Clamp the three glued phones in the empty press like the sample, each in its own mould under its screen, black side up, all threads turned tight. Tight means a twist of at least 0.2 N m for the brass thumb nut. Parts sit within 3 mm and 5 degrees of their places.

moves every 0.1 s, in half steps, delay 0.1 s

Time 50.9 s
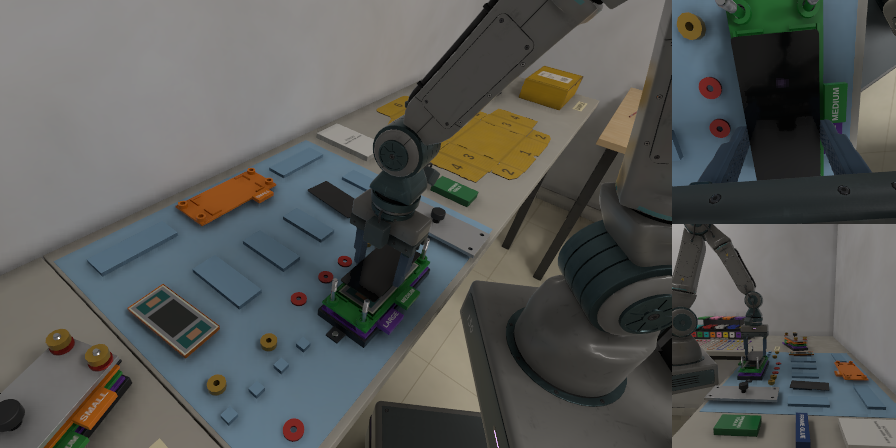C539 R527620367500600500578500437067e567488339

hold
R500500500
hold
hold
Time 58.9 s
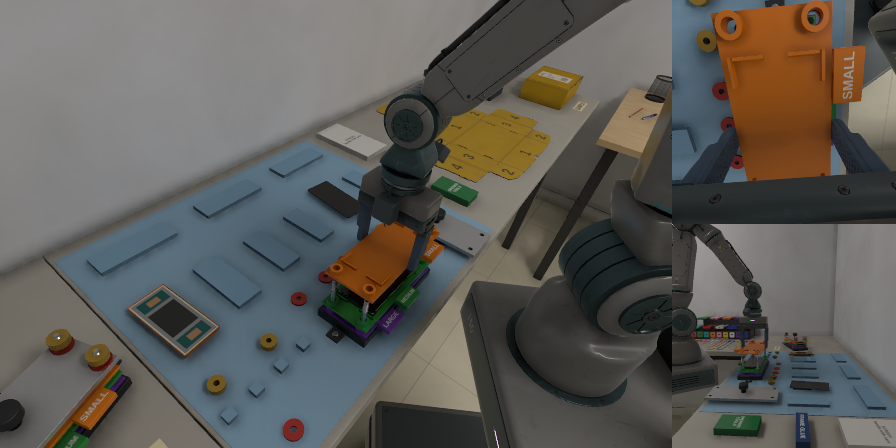C539 R529608369499600500578500437087e581485339

R500532500
R500534500
R500534500
R500532500
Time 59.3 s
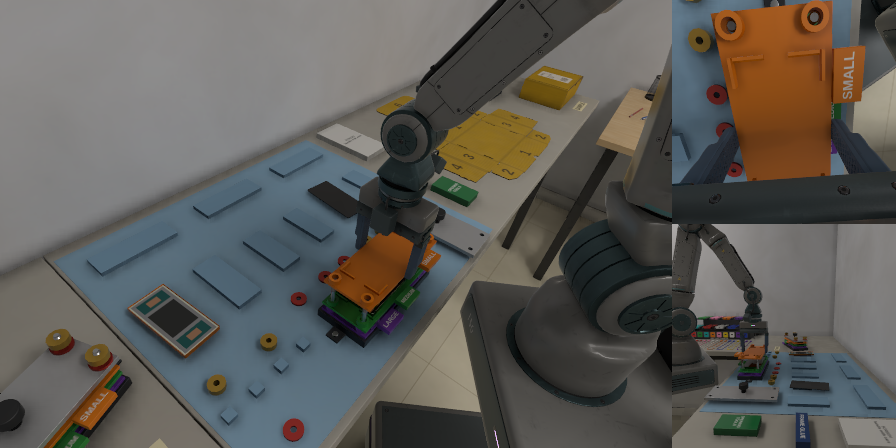C539 R529614369499600500578500437087e574486339

R500518500
hold
hold
R500510500
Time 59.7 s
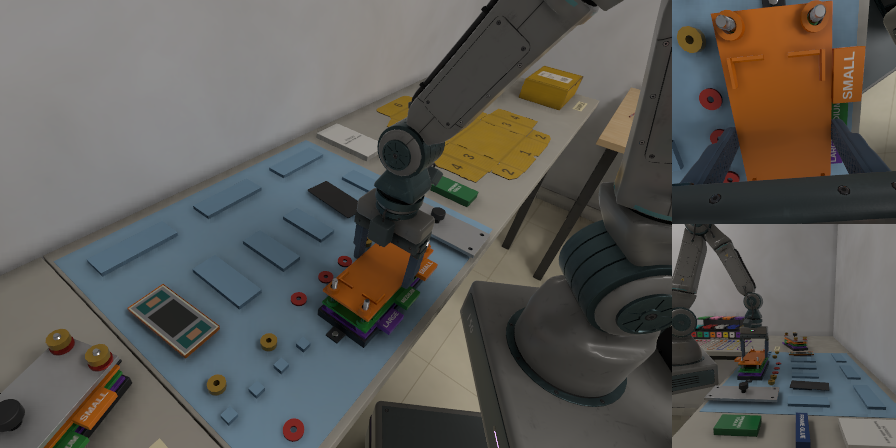C539 R529618369499600500578500437087e569487340

R500520500
R500522500
R500516500
hold
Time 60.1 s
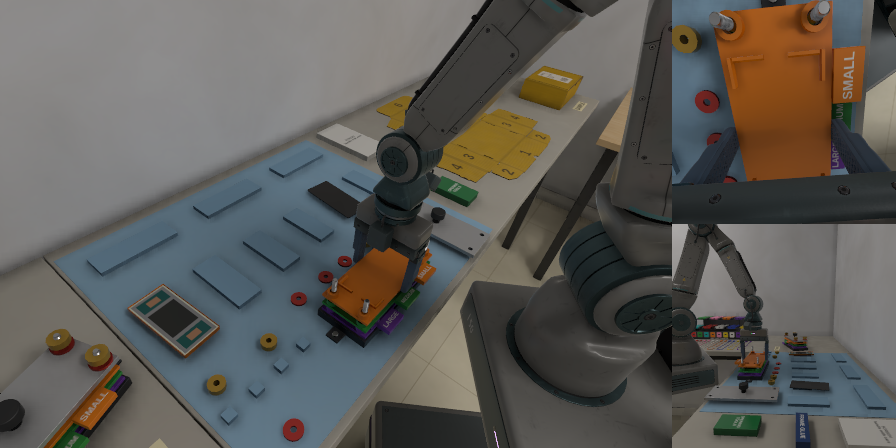C539 R529621369500600500578500437087e566488340

hold
hold
R500500500500500500511
hold
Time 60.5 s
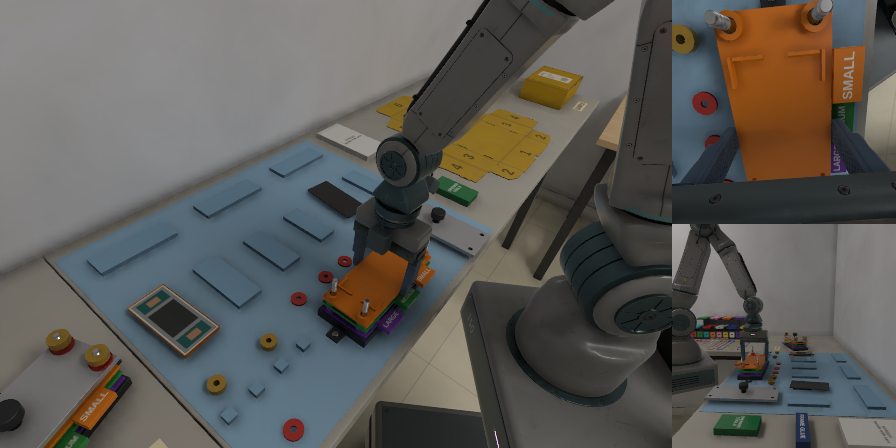C539 R529623369499600500578500437092e564489341

hold
hold
R500494500
R500466500
R489438496500494500500
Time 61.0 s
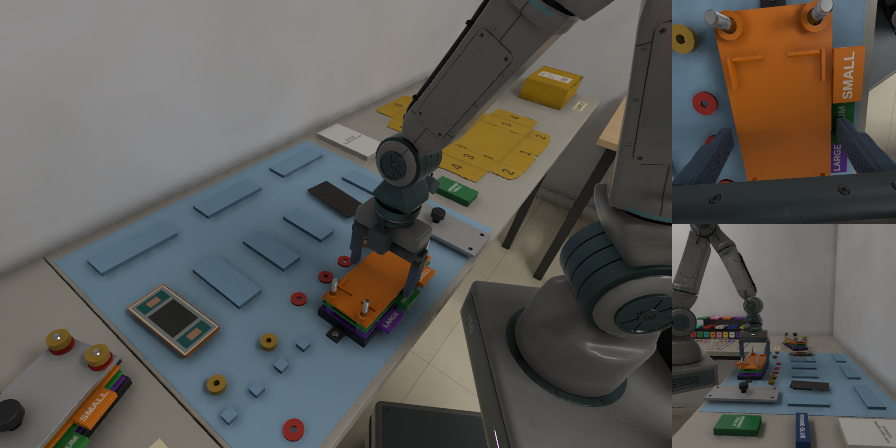C539 R529622369500600500578500437098e567488340

R451436486500472500500
R410452477500448500500
R380474471500434500500
R374488466500428500500
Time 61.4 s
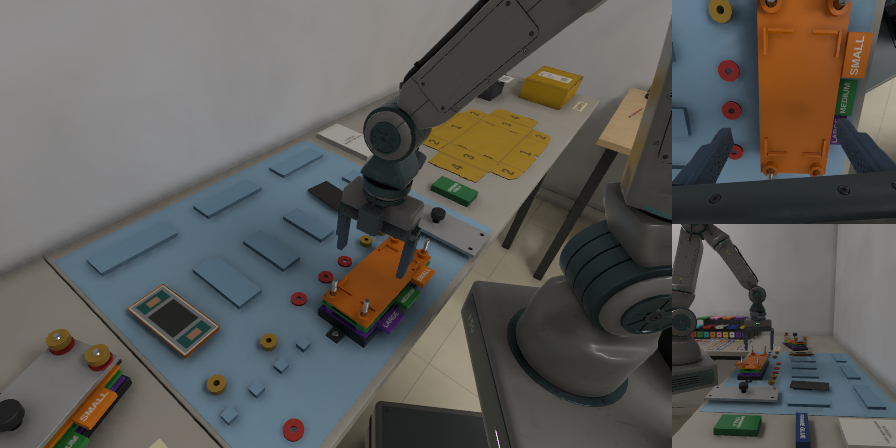C539 R520611367499600500588500452098e571487338

R369496465500426500500
R368498466500426500500
R371498466501426502500
R371496466500426503500
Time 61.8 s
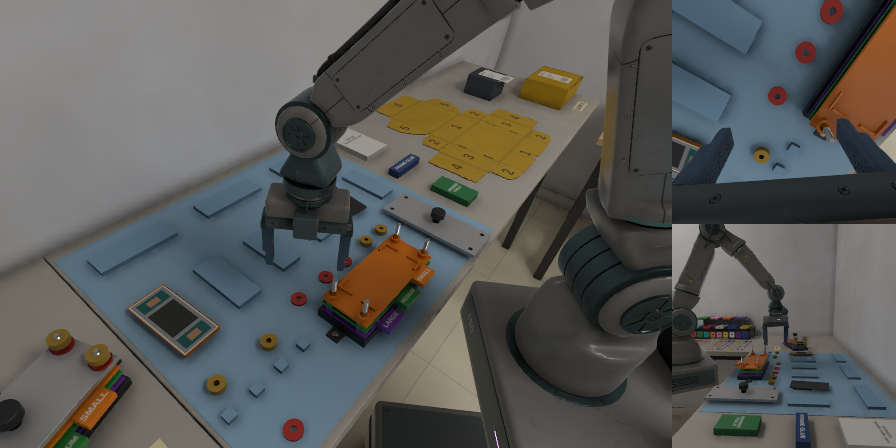C539 R493609360500600500600500502098e555492337

R369496465498426501500
R369498467500426500500
R371500466501426502500
R378506468500430503500
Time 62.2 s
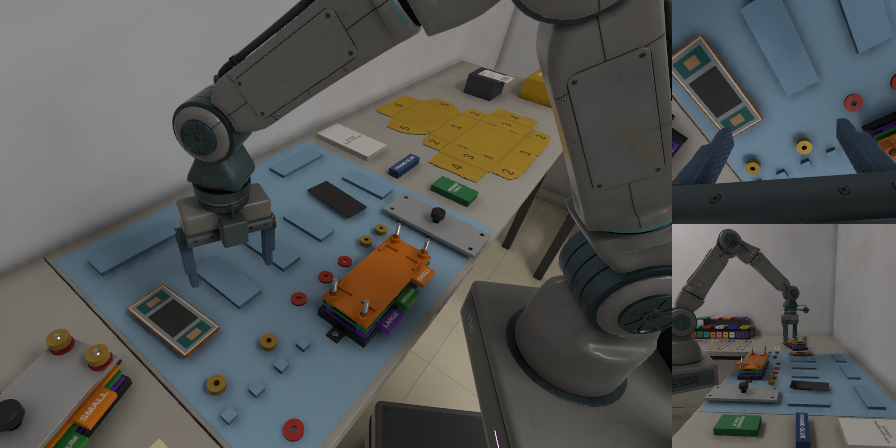C539 R466608353500600500585500553098e538501337

R408540476498448501500
R444576487498470501500
R478580495501488502500
R494558500501496502500
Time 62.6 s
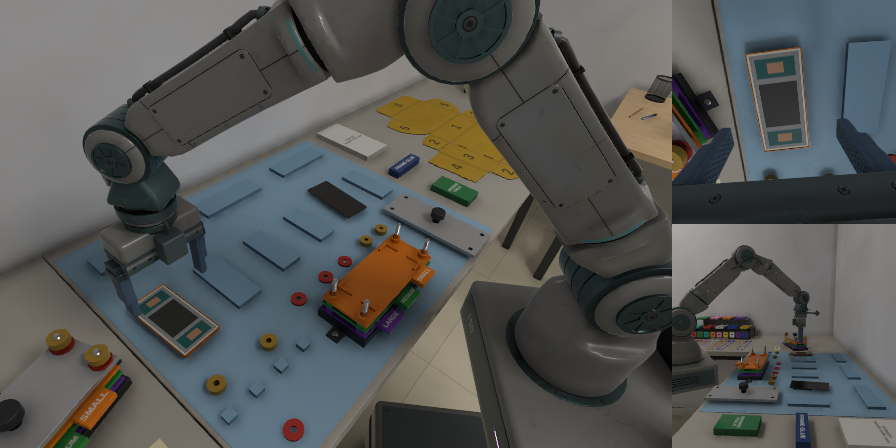C539 R447618348500600500558500581098e521517339

R501530502
R501512502
hold
hold
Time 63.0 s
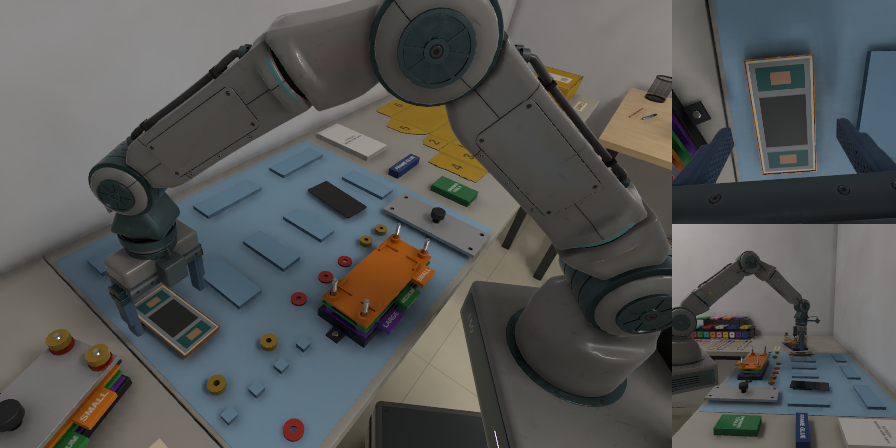C539 R446624348500600500558500582098e520518339

R500518500500500500482
R501536502
R501538502e488516510
R501524502
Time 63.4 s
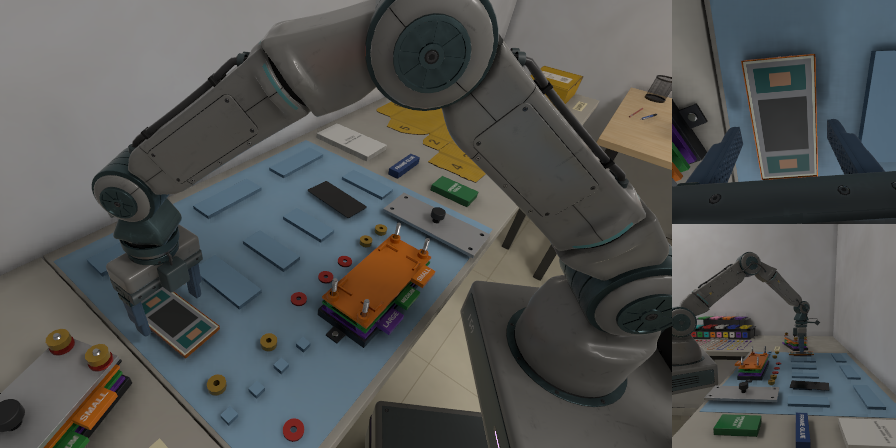C539 R446628348500600500558500582080e518520340

R500512500
hold
hold
hold
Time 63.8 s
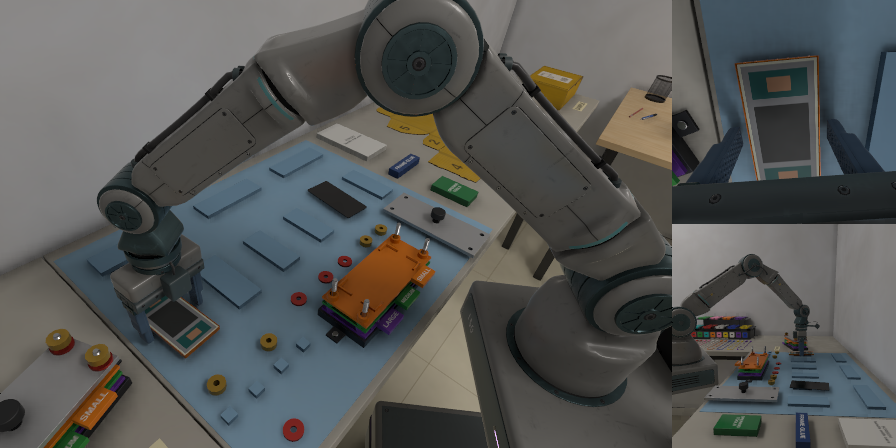C539 R446631348500600500558500582080e518521340

R500500500500500500481
hold
hold
hold
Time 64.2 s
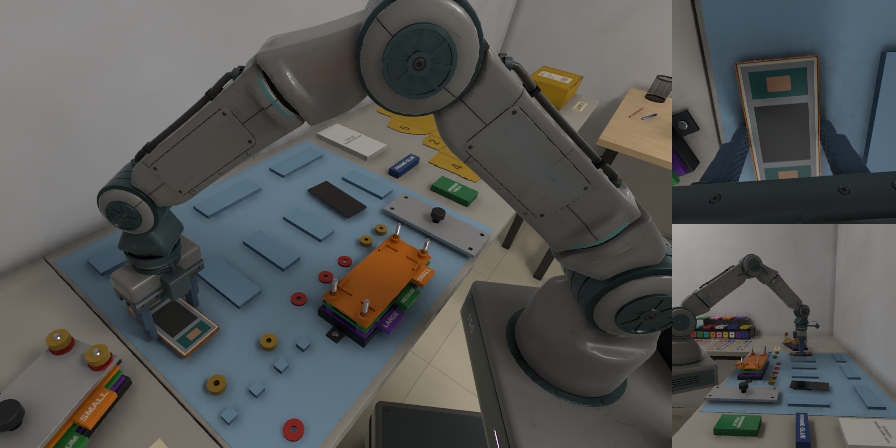C539 R446631348500600500558500582066e518521340

R500496500500500500494
R503476500
R507452502500502500500
R525442508500514500500
R549446514500528500500
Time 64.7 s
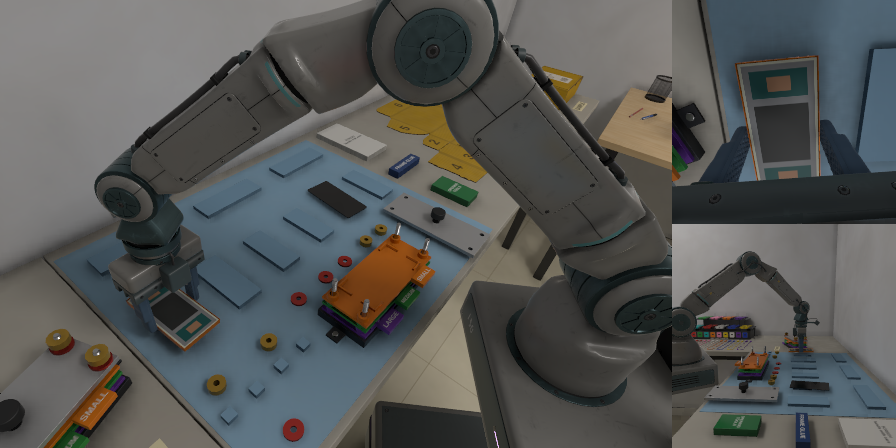C539 R447625349500600500559500581066e520519340

R581456520500546500500
R606464528500560500500
R620470532500568500500
R621472533500570500500
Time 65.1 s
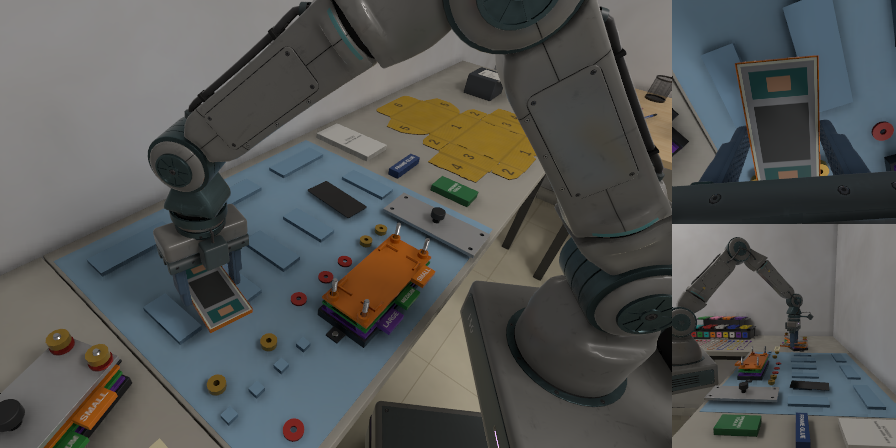C539 R468616354499600500586501550066e536503338

R620472532499568498500
R620472532499568498500
R620472532499568498500
R620470532502568499500
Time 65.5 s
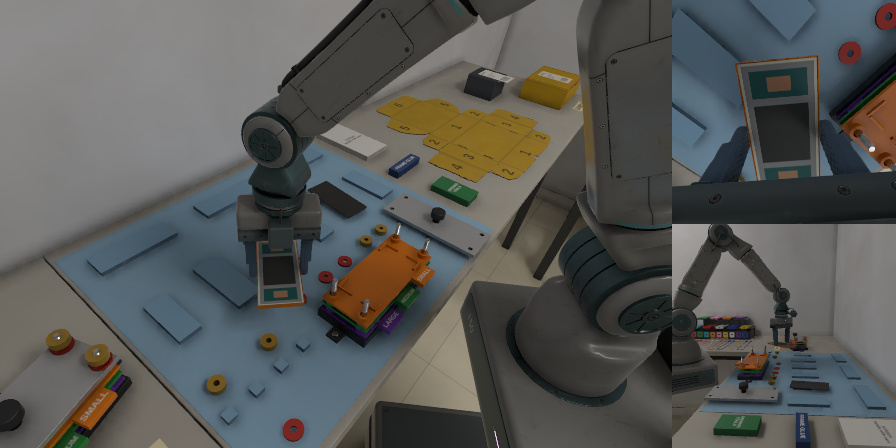C539 R489611359499600500600501510066e549495337

R620470532500568497500
R620472532500568497500
R620476532500568500500
R613486530500564500500
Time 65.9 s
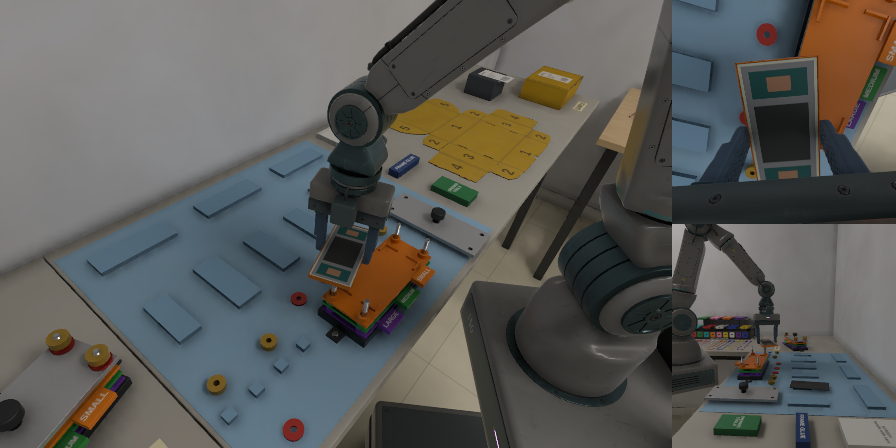C539 R514605366500600500593500462066e569487337

R580526523500546500500
R543566513500526497500
R514576507
R503554503
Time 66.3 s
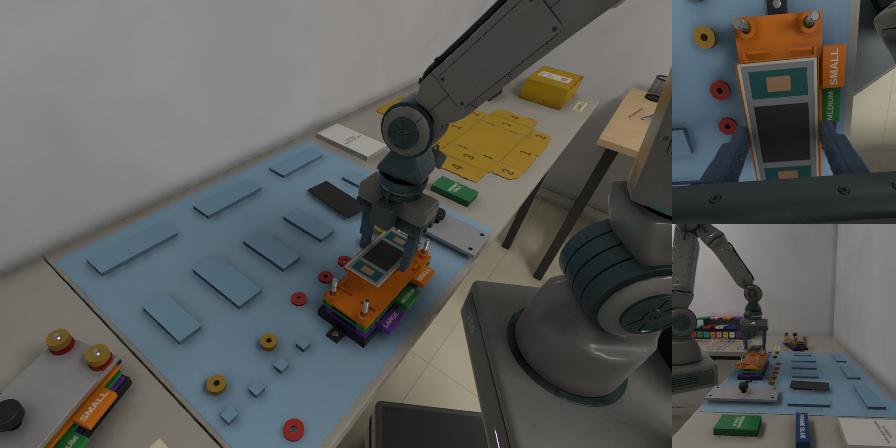C539 R528613369500600500578500437066e577485339

R501526502501500502500
hold
R500500500500500500500
hold
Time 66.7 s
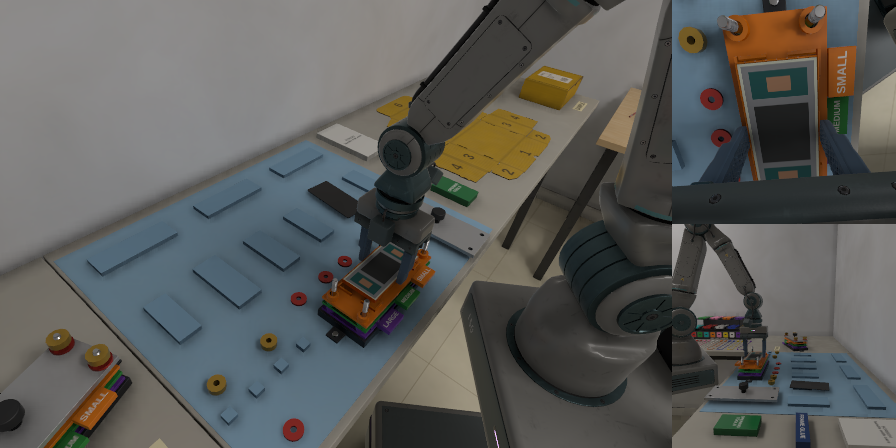C539 R529618369500600500578500437066e569487339

R500500500
R500506500
R500512500
R500516500
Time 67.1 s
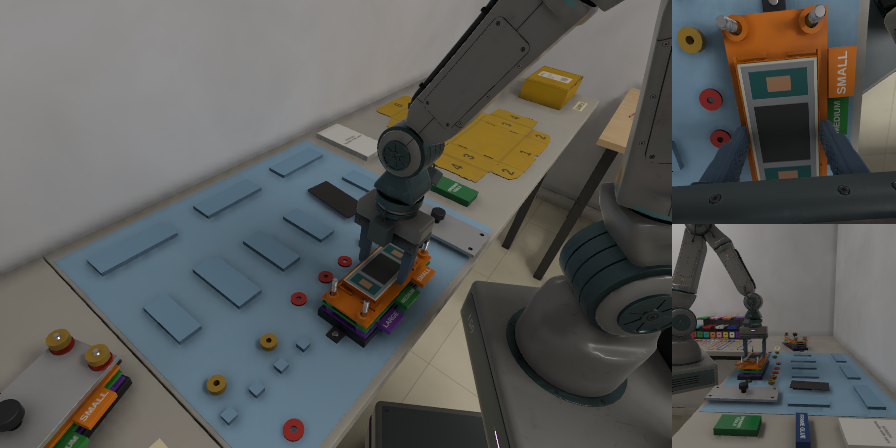C539 R529619369500600500578500437066e569487339

R500514500
hold
R500502500
hold
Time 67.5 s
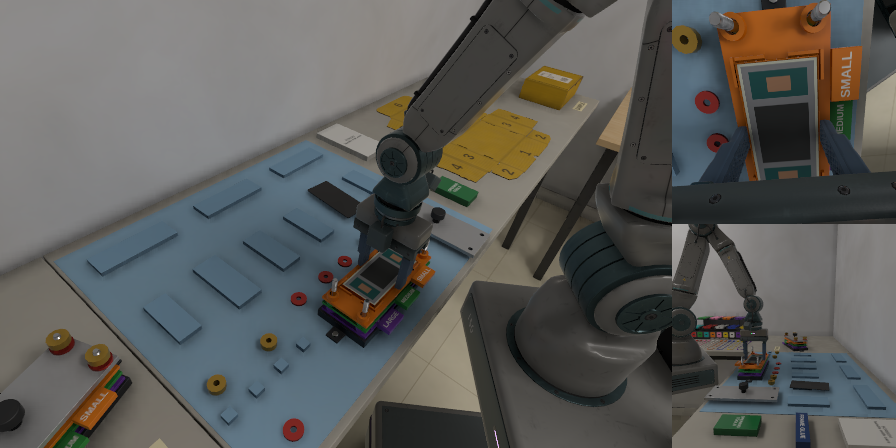C539 R529621369500600500578500437066e566488340

hold
R500500500500500500511
hold
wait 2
R500482500
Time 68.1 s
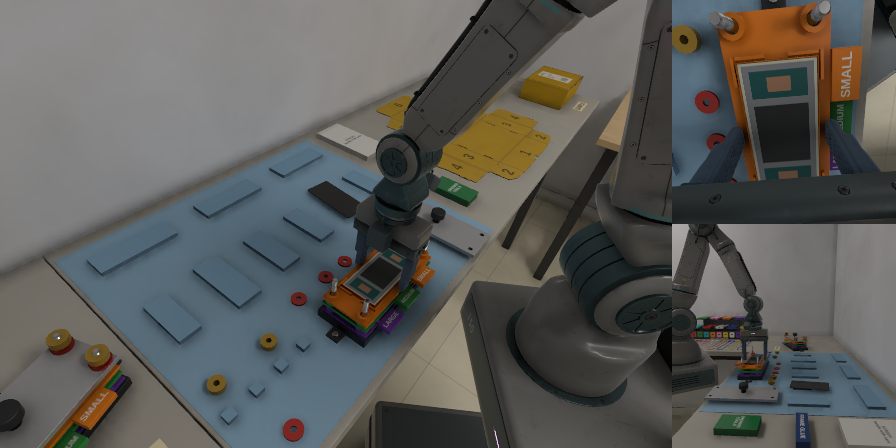C539 R529621369500600500578500437077e566488340

R500450500
R494430521500488500500
R486430554500466500500
R476456589500444500500
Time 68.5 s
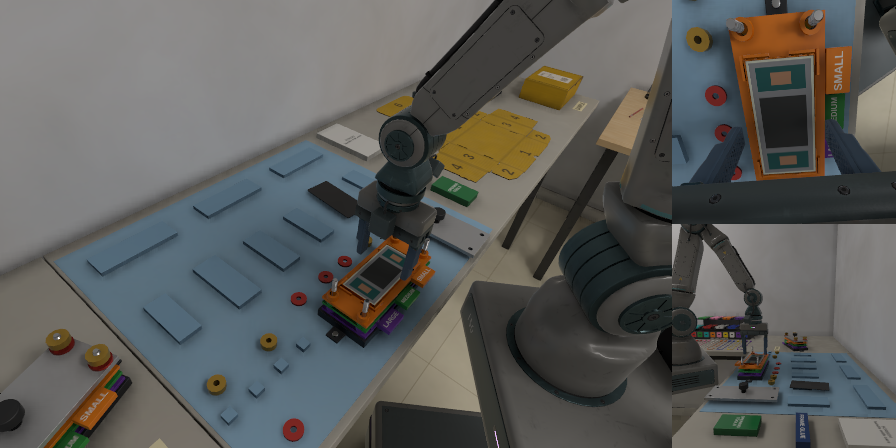C539 R528611372499600500581500442077e576486340

R472488608500432500500
R471512617502426499500
R468518620502422499500
R468518620500422500500
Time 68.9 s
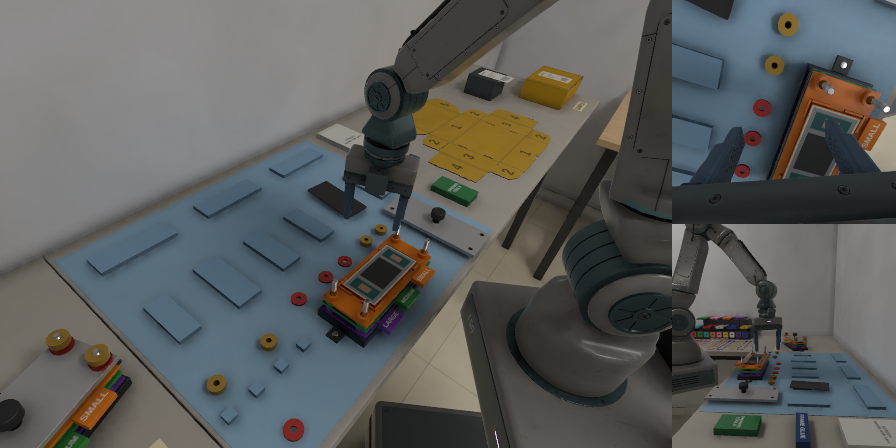C539 R523608391500600500598500479077e566488345

R468518620500422500500
R470520618501422502500
R470520618501424502500
R472528608501430502500
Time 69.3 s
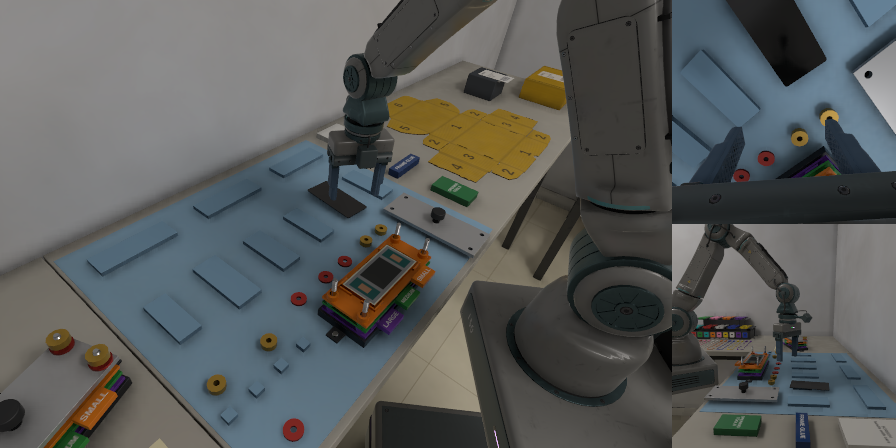C539 R517612415500600500594500534077e554496360

R476542592500442500500
R484552561501460502500
R492552528501480502500
R497538505
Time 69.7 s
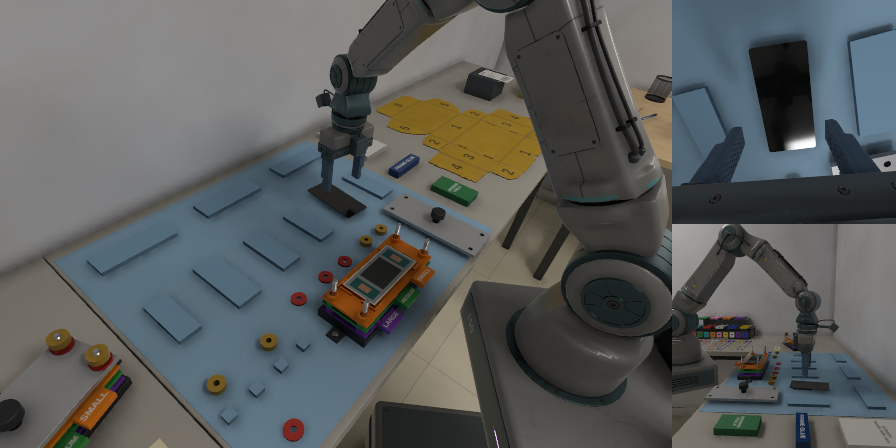C539 R512620434500600499573501568077e548507376

R500520497
hold
hold
R499498498
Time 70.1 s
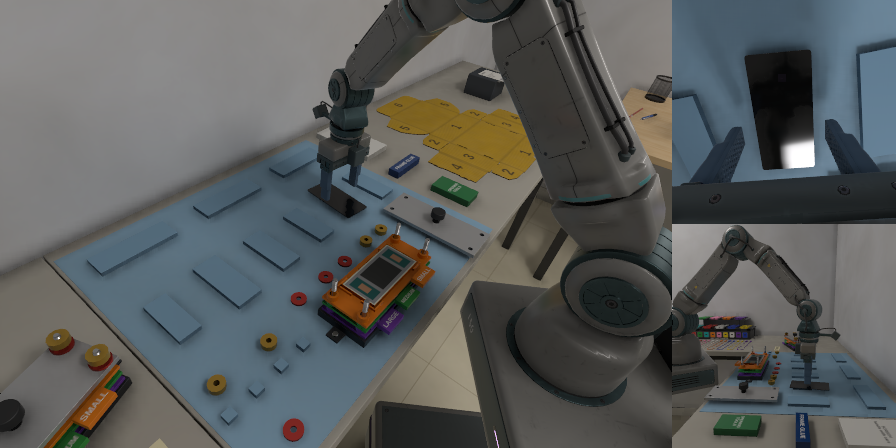C539 R512625435499600500571501570077e546509378

hold
hold
hold
R499498498
hold
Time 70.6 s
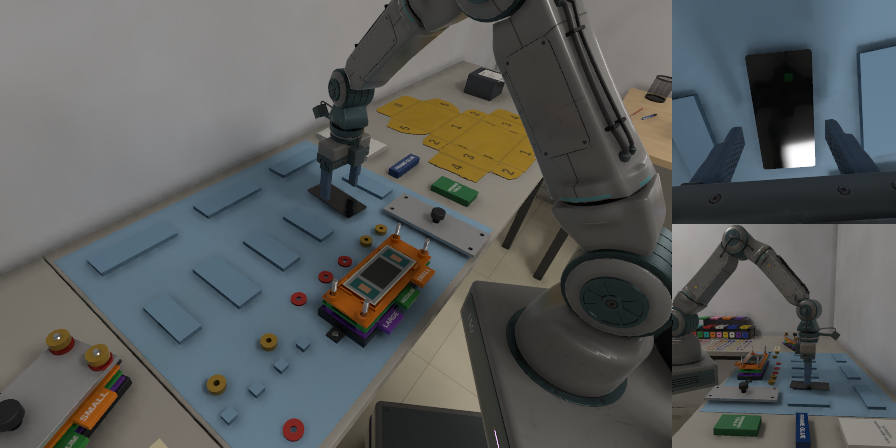C539 R512625435499600500571501570077e546509378

hold
hold
R501516502
R501532502
R500536500
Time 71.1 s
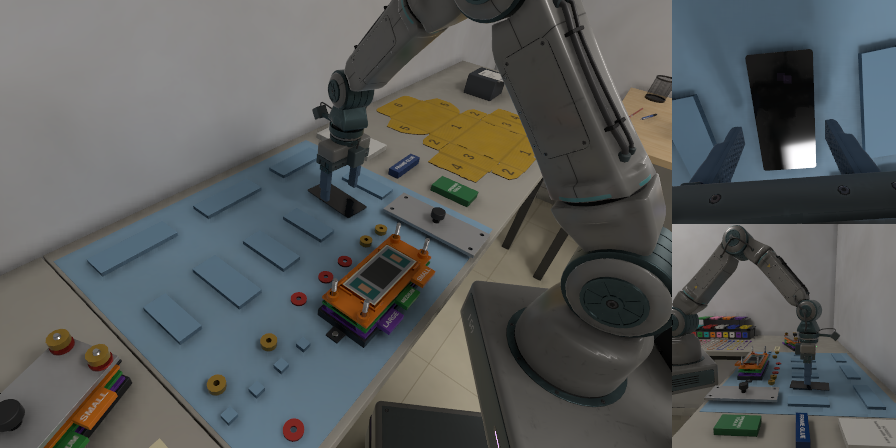C539 R512627435499600500571501570077e546509378

R500524500
hold
hold
R500500500
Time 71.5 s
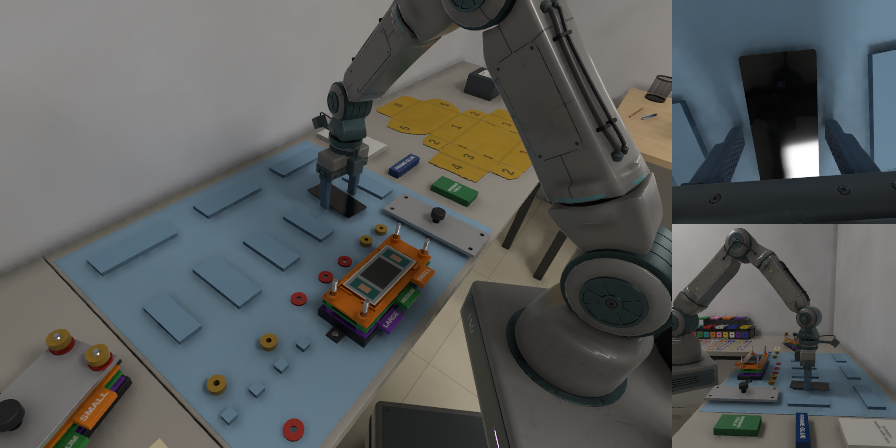C539 R512631435499600500571501570077e544512380

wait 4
R501500502
hold
hold
hold
R500500500500500500482
hold
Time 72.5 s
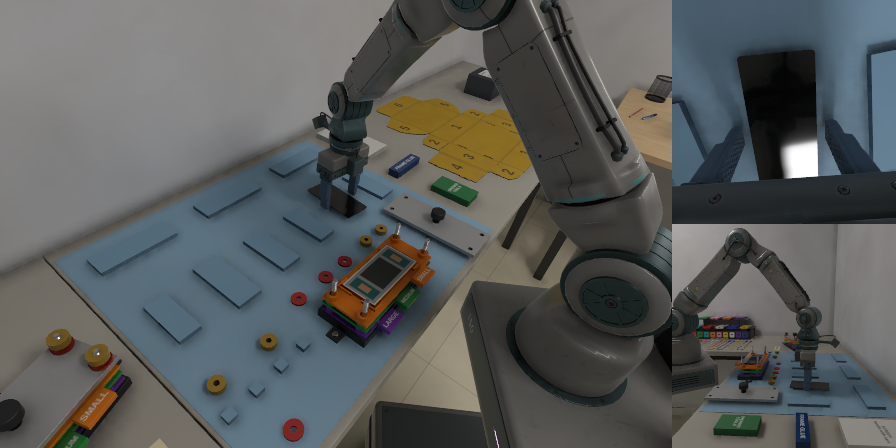C539 R512631435499600500571501570077e544512380

hold
hold
R500494500
R500468497
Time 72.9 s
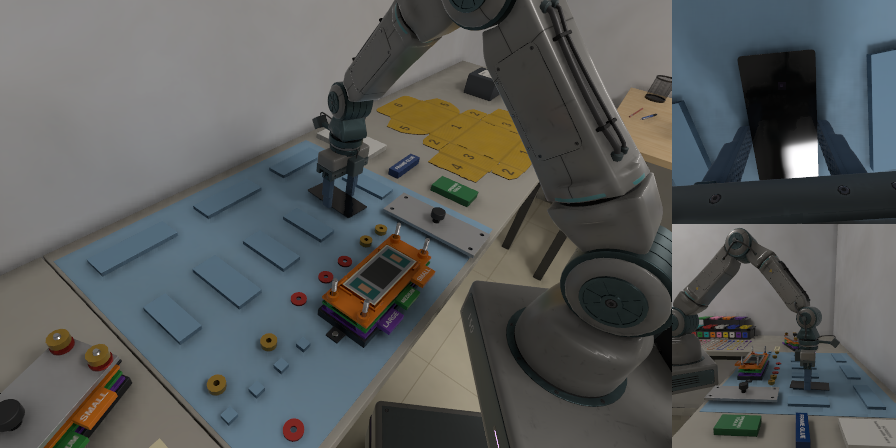C539 R512631435499600500571501570062e544512380

R502438490500506500500
R512426456500528500500
R519434418500552500500
R526452388500568500500
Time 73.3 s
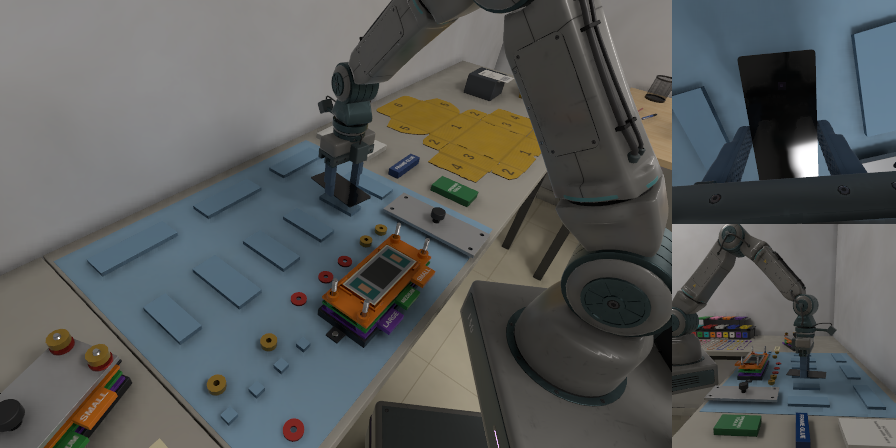C539 R514620430499600500580501561062e548506374

R527466382499574498500
R529474380499576498500
R529474380499576498500
R531476379500576500500
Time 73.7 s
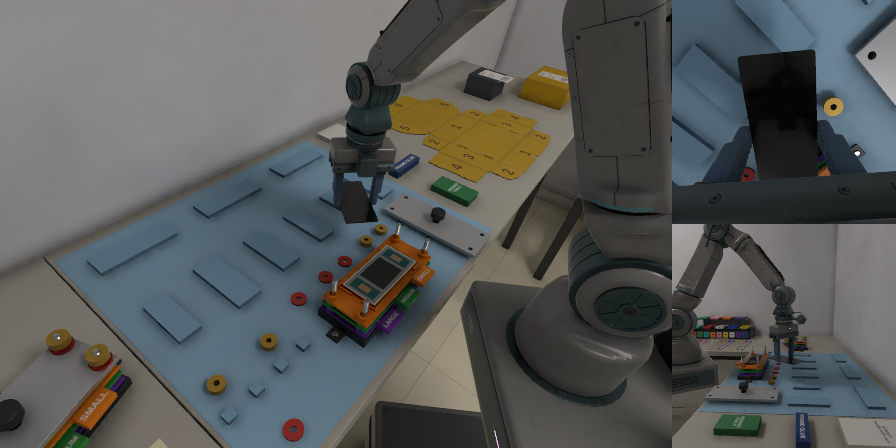C539 R520612402499600501600501506062e558492351

R531476379500576500500
R528476379498576501500
R527480382497574500500
R523508404497562500500
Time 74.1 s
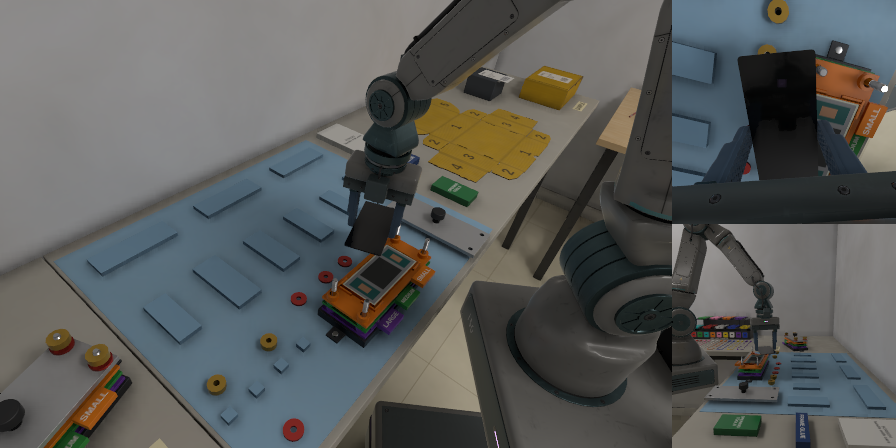C539 R525607378499600501589501455062e575486339

R517540430499546498500
R507554465500526500500
R502548487500510500500
R503528500
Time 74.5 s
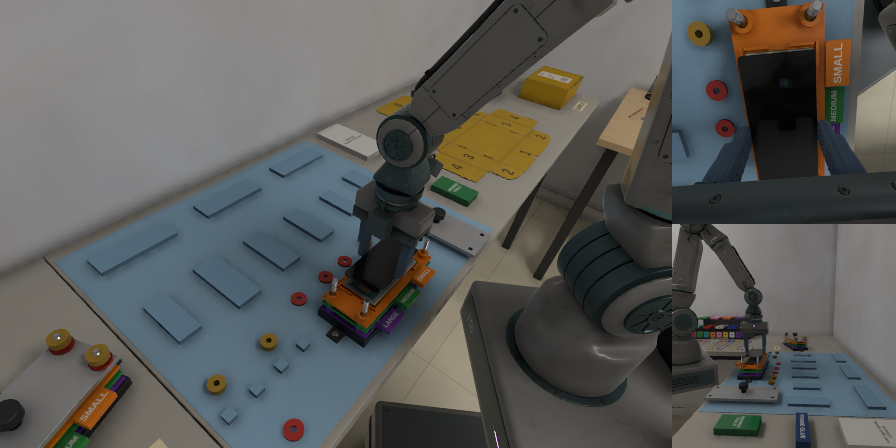C539 R528616368499600501577501437062e571487338

hold
R500500500
hold
hold
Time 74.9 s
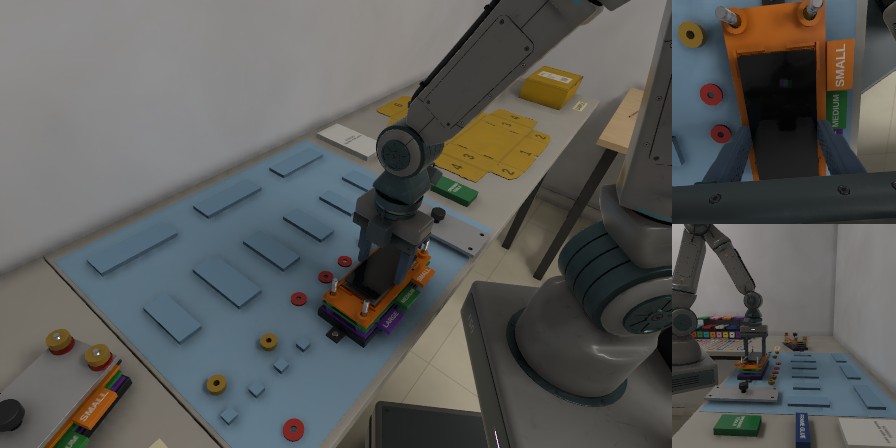C539 R528617368499600501577501437062e569487338

R498504501
R500508500
R500512500
R500512500
hold
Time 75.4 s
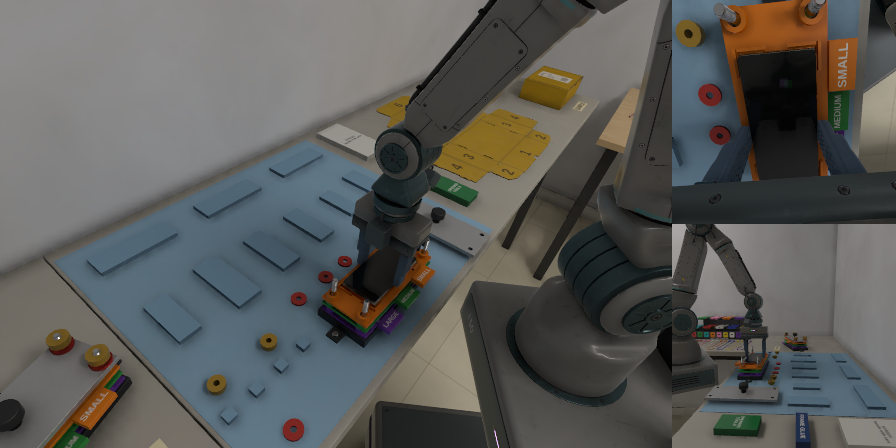C539 R528619368500600501577501437062e567488338

hold
R500502500500500500511
hold
hold
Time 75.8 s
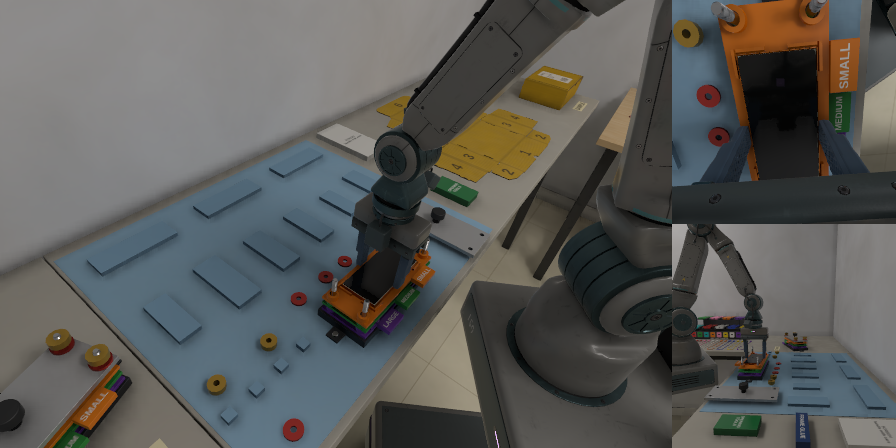C539 R528620368500600500578500437073e566488338

hold
R500494500
R500476500
R501456504
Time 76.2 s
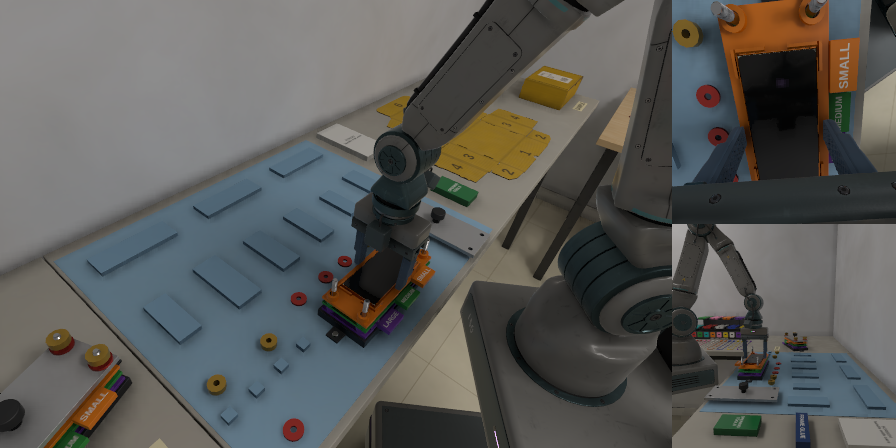C539 R528618368500600500578500437073e568487338

R515450521
R531458542
R549476569
R563490588
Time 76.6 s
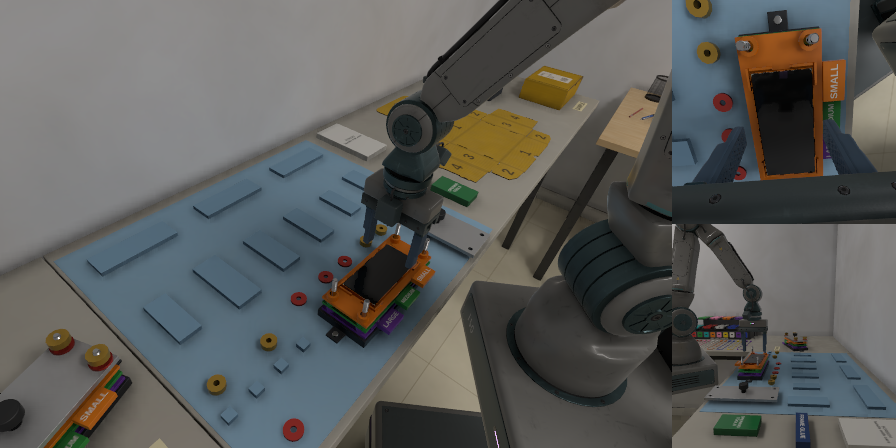C539 R532610374499600500578501437073e577485339

R571498598500500500500
R573498601
R572498599
R570500600
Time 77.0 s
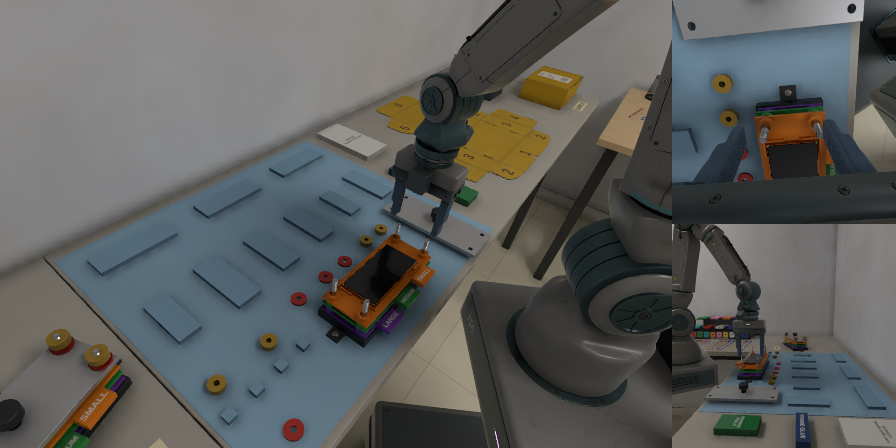C539 R546609394499600500578501437073e579485343

R570500600
R571502598
R558520580
R541540557
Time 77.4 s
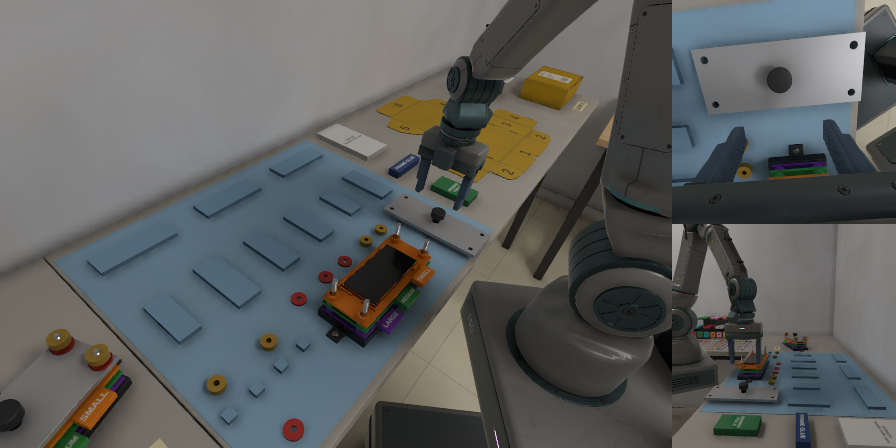C539 R561609414499600500577501437073e572488351

R520550530
R509544511
R500526500
hold
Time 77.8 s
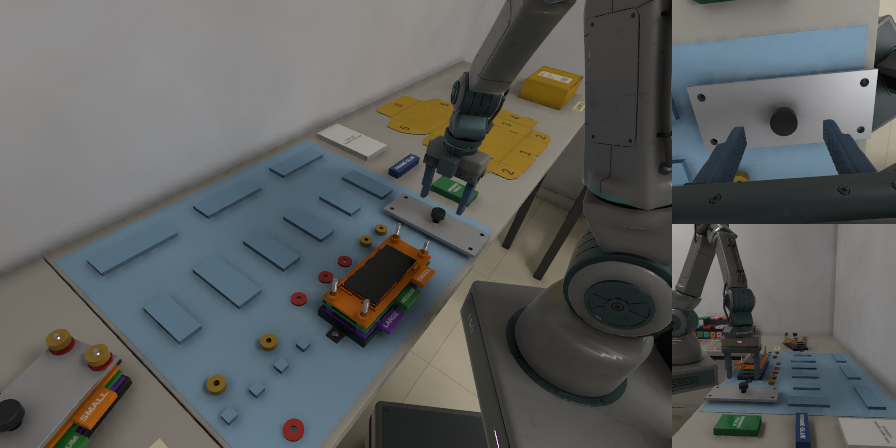C539 R565619419499600500578500437073e565493362

R500500500
hold
R500502500500500500473
R500520500
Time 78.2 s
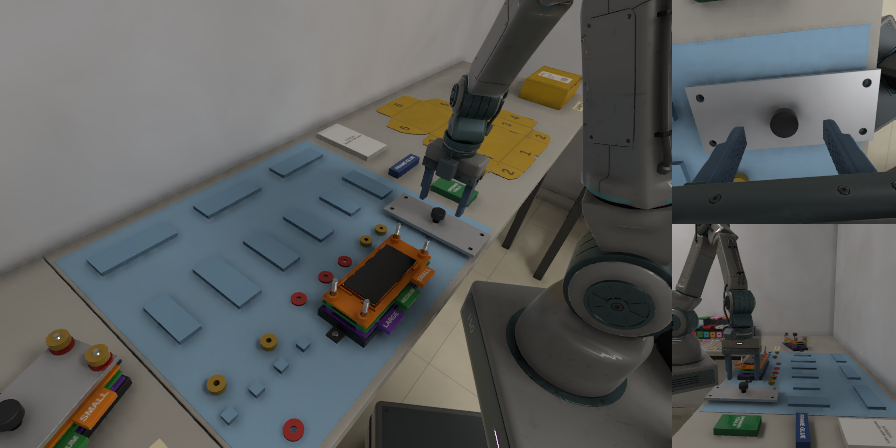C539 R565619419499600500578501437070e564493362

R500536500
R500538500
R500526500
R500514500500498500500
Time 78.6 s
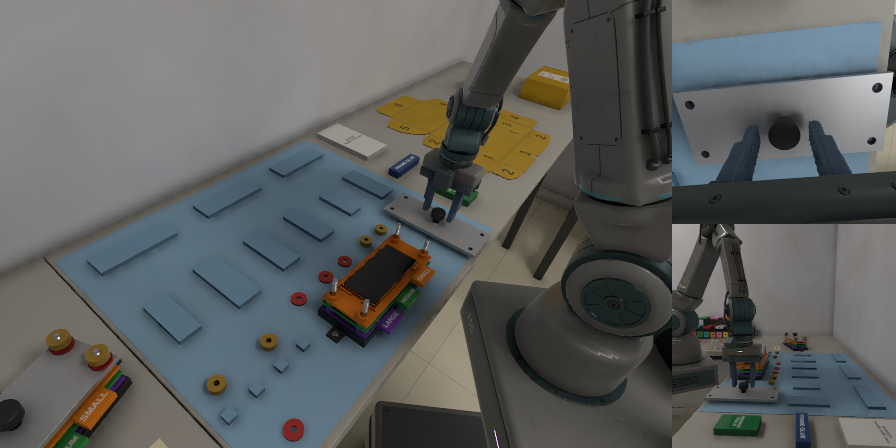C539 R565625419499600500578501437046e562495367

hold
R500500500
hold
R500500500500500500472
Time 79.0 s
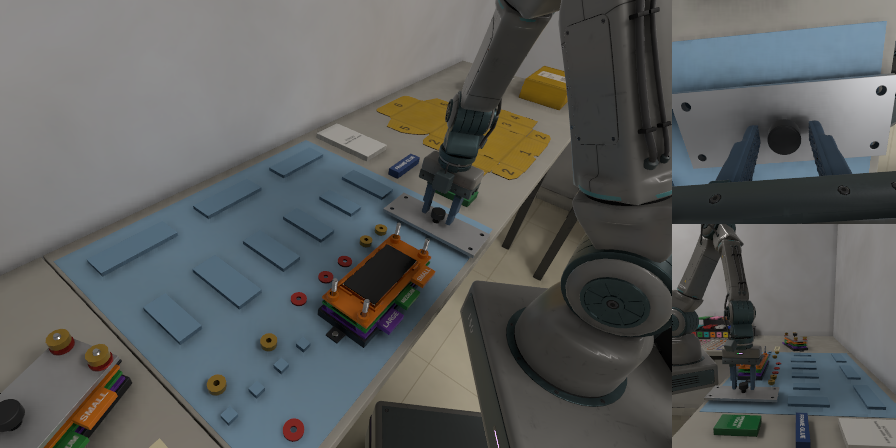C539 R565626419499600500578500437046e561496368

R500500500
hold
hold
R500494500
R500466500
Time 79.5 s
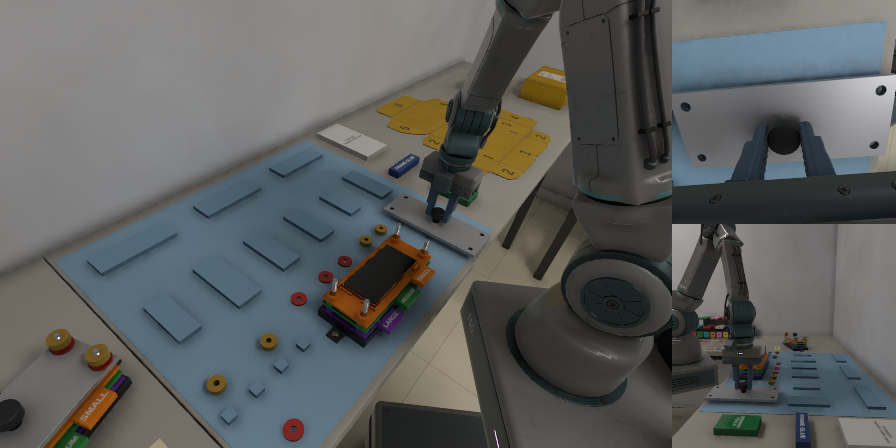C539 R565626419499600500578500437029e561496368

R499430498
R494396490500492500500
R483386477500480500500
R465414453500458500500
